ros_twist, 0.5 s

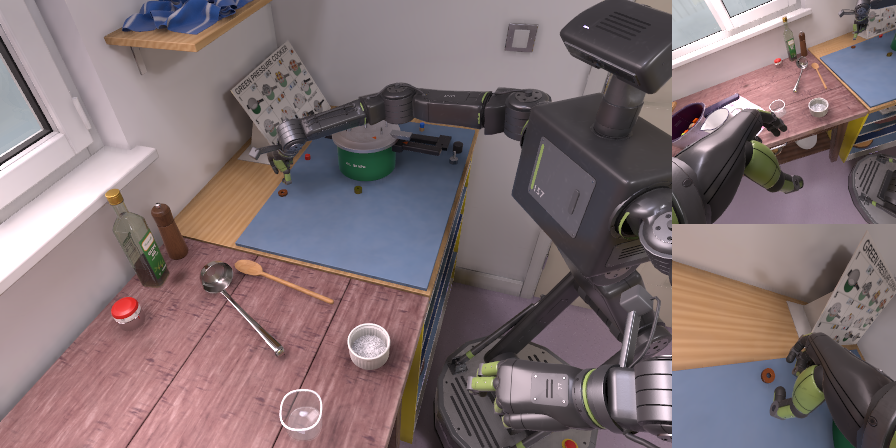R 605 -529 79, 0 0 -100, 26 -96 0, 25, tips 15 18 107, 16 74 107, 6 43 74, -10 40 66, -22 40 59. L 399 352 285, -17 -29 -94, -86 50 0, 75, tips 15 -2 124, 24 -91 125, 6 -92 125, -10 -40 66, -21 -39 59. Base. Camera 670 592 877, -14 -73 -67, -96 25 -7

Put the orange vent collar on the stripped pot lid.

right_twist: {linear: {x: 0.004, y: -0.032, z: -0.070}, angular: {x: 0.00, y: -0.01, z: -0.10}}
right_gripper: {position: 0.026}
right_thumb: {thumb_x: 0.000, thumb_y: -0.005, thumb_z: -0.001}
right_index: {index_x: -0.001, index_y: 0.008, index_z: 0.003}
right_middle: {middle_x: 0.000, middle_y: 0.000, middle_z: 0.003}
right_ring: {ring_x: 0.000, ring_y: 0.000, ring_z: 0.003}
right_little: {little_x: 0.002, little_y: -0.002, little_z: 0.002}
left_twist: {linear: {x: 0.000, y: 0.000, z: 0.000}, angular: {x: 0.00, y: 0.00, z: 0.00}}
left_gripper: {position: 0.074}
left_thumb: {thumb_x: 0.000, thumb_y: 0.000, thumb_z: 0.000}
left_index: {index_x: 0.000, index_y: 0.000, index_z: 0.000}
left_middle: {middle_x: 0.000, middle_y: 0.000, middle_z: 0.000}
left_ring: {ring_x: 0.000, ring_y: 0.000, ring_z: 0.000}
left_little: {little_x: 0.000, little_y: 0.000, little_z: 0.000}
cmd_vel: {linear: {x: 0.000, y: 0.000}, angular: {z: 0.000}}
